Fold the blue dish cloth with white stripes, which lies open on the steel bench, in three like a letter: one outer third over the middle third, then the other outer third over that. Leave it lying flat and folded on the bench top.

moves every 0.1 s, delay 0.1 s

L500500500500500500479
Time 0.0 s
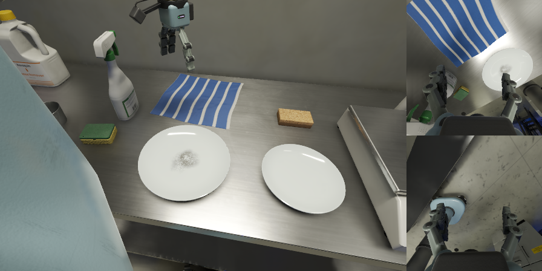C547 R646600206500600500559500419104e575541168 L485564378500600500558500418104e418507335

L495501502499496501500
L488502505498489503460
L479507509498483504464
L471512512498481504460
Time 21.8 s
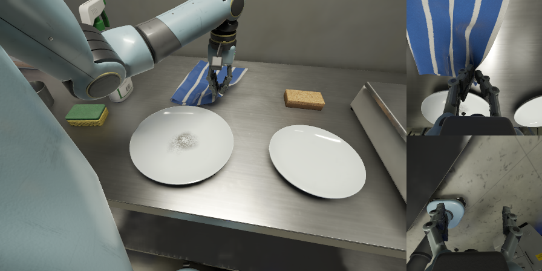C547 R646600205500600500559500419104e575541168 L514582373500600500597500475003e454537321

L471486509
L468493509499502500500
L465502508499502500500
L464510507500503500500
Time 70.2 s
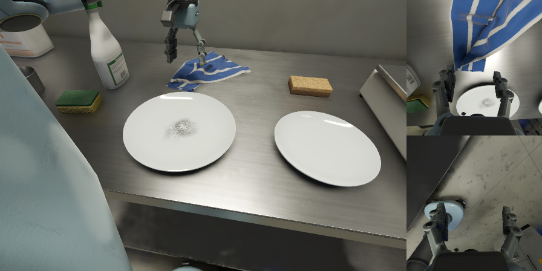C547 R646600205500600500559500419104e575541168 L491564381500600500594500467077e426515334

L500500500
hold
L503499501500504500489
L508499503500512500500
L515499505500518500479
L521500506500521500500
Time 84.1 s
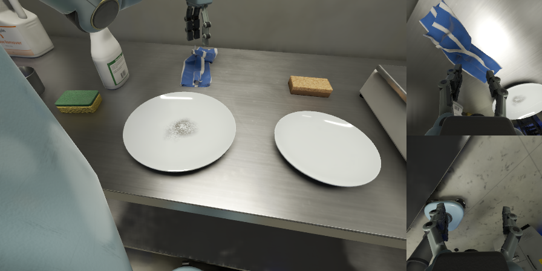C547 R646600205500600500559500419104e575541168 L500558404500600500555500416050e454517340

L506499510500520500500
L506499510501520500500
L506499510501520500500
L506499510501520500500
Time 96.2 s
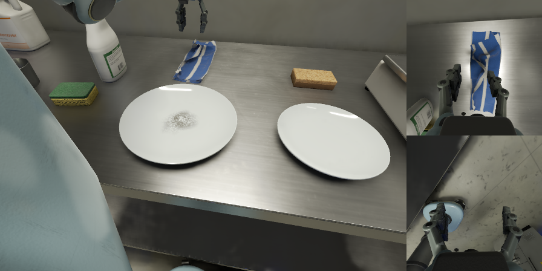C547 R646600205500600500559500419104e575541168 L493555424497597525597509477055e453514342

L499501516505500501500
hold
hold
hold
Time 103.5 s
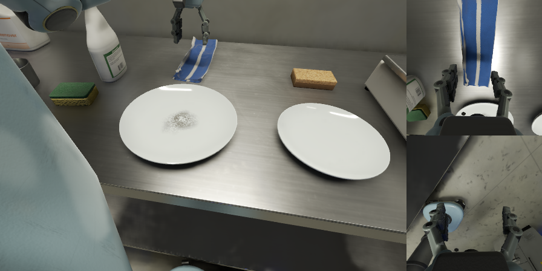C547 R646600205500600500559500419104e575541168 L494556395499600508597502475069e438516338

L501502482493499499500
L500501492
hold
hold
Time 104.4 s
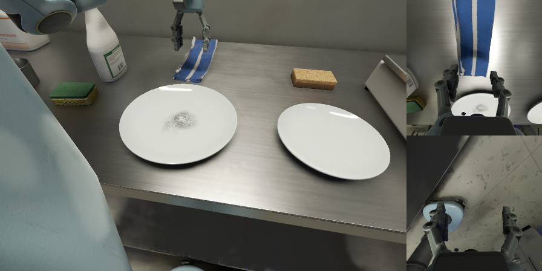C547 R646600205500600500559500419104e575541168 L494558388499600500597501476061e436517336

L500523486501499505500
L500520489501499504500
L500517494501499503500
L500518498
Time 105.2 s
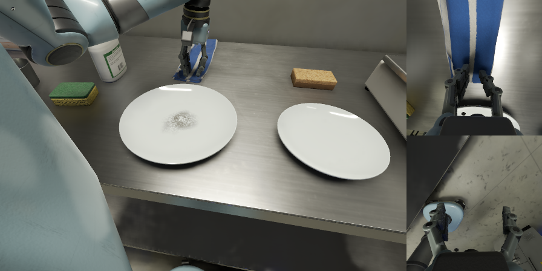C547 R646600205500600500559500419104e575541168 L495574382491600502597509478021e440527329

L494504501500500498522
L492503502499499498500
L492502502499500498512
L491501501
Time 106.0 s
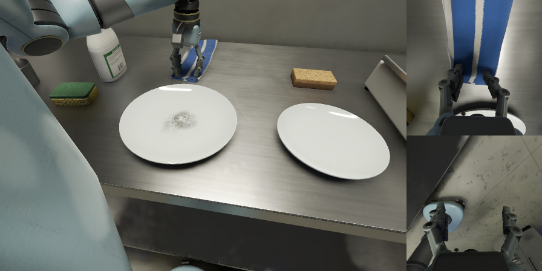C547 R646600205500600500559500419104e575541168 L490575383498600501597502477051e431522331

hold
L500503500499500499500
hold
L499503500
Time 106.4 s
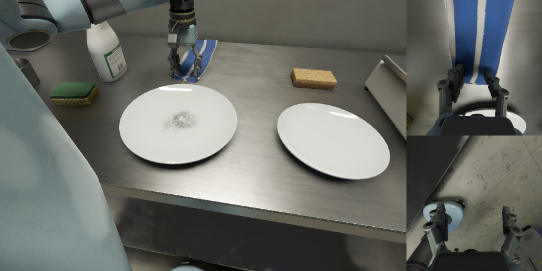C547 R646600205500600500559500419104e575541168 L490575383502600500597499477051e428521331

hold
hold
hold
hold
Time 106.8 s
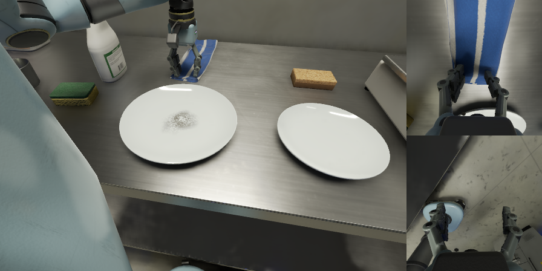C547 R646600205500600500559500419104e575541168 L490575383502600500597498477051e428520331

L499497500500500500500
L500487500500500501500
L501477501500500502500
L502472503500500501503
L505471510500500500504
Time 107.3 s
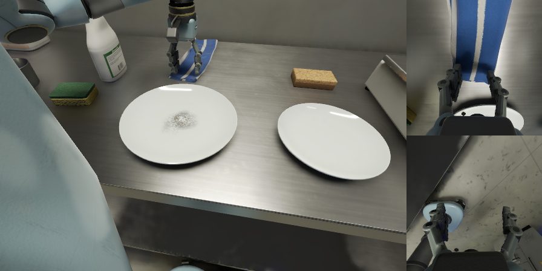C547 R646600205500600500559500419104e575541168 L490571383501600500597499477055e428519332

L510471519
L513474524
L514484522
L509493515
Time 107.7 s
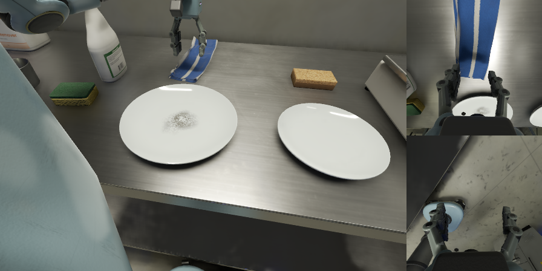C547 R646600205500600500559500419104e575541168 L493560390501600500597499477059e435517336

hold
L500500501
hold
hold
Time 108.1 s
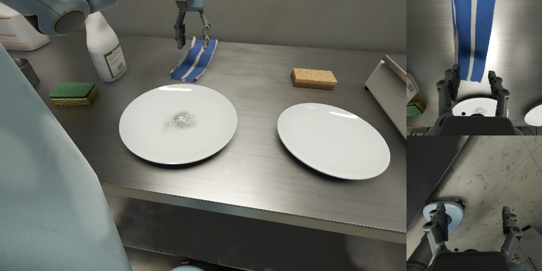C547 R646600205500600500559500419104e575541168 L495558394501600500597499477059e441517337

hold
hold
L500489495500500500516
L502479488500500500532
L504472476
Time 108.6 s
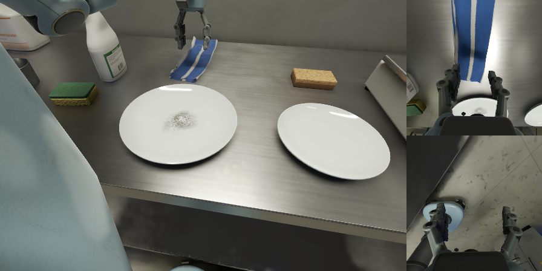C547 R646600205500600500559500419104e575541168 L495557393501600500597499477060e440517337

L504473465500500500531
L505475457
L505478456
L505484462
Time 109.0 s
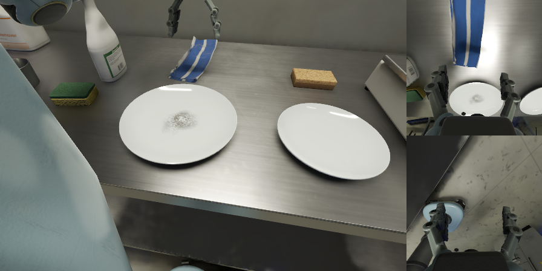C547 R646600205500600500559500419104e575541168 L497547381500600501597500477099e434514338

L504490471
L502495484
hold
hold
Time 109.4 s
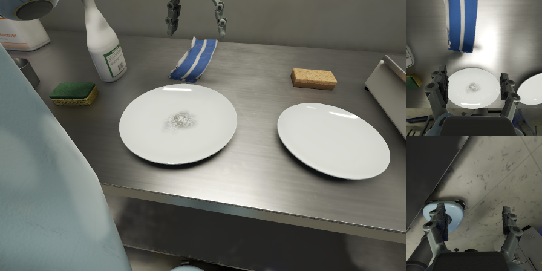C547 R646600205500600500559500419104e575541168 L499542369500600501597500477099e430512338

hold
hold
hold
hold
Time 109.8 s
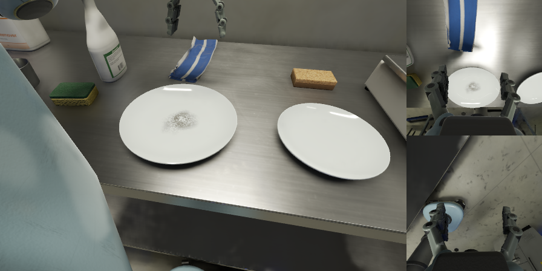C547 R646600205500600500559500419104e575541168 L499542369500600500597500477099e430512338

hold
hold
hold
hold
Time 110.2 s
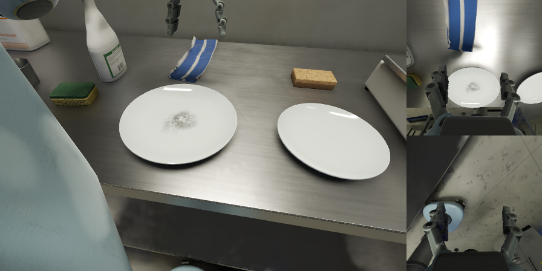C547 R646600205500600500559500419104e575541168 L499542369500600500597500477099e430512338

hold
hold
hold
hold
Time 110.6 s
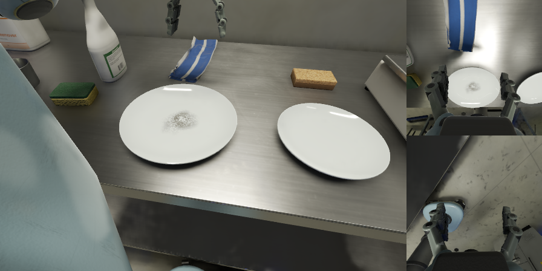C547 R646600205500600500559500419104e575541168 L499542369500600500597500477099e430512338

done
